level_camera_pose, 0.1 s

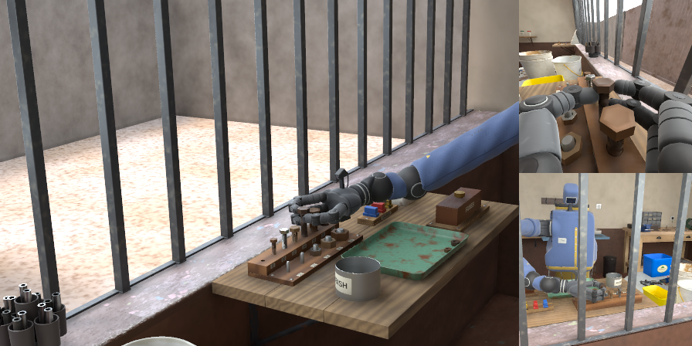R 74 602 1744, -81 9 -58, -58 6 81, 14, tips 0 -20 158, 15 20 160, -15 14 159. Base. Camera 684, -1 27 96, 100 4 0
R518651686419509442442506581014t500500500i500500500m500500500 B500500500

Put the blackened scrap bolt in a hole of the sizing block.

R518652686419509442442506581001t500506497i500494498m500495498
